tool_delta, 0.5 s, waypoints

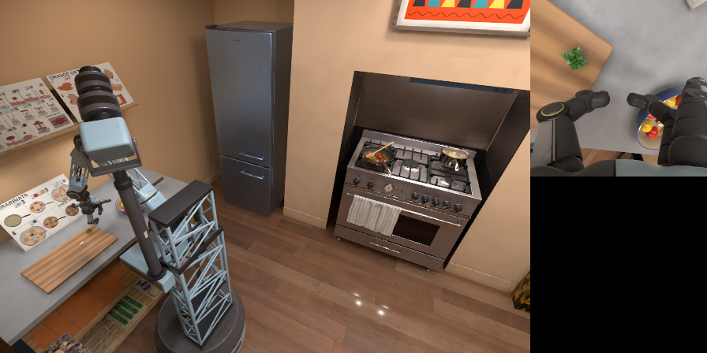R -1071 1211 1276, -2 97 23, -5 -23 97, 26, tips 0 -26 158, 30 115 165, 0 23 160, -30 125 157. Base. Camera 1288, 0 57 82, 100 0 0

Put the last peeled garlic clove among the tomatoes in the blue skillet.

R530403476504477608499t500500500i500507494m500500500r500500500
